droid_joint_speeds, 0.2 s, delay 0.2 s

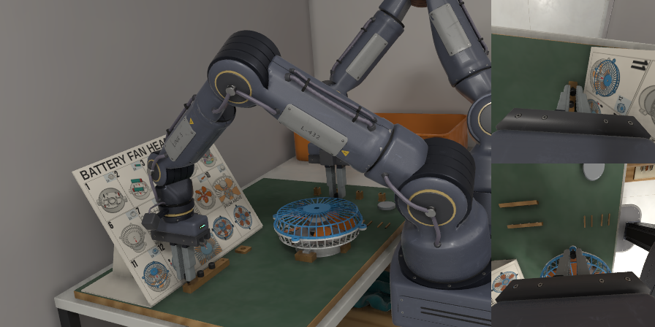R joints -13 30 1 116 -30 44 -53, 397 -136 111, 0 0 -100, -100 -2 0, 11. L joints 10 47 8 83 -33 53 -72, 548 250 58, 0 0 -100, 100 3 0, 11. Torso joints 519. Base. Camera -223 1109 590, 55 -79 -27, -83 -54 -11

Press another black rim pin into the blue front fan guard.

[0.00, 0.00, 0.00, 0.00, 0.00, 0.00, 0.00, 1.00, -0.30, -0.34, 0.02, 0.55, 0.00, -0.07, 0.42, 1.00, 0.000, 0.000, 0.000, 0.00]
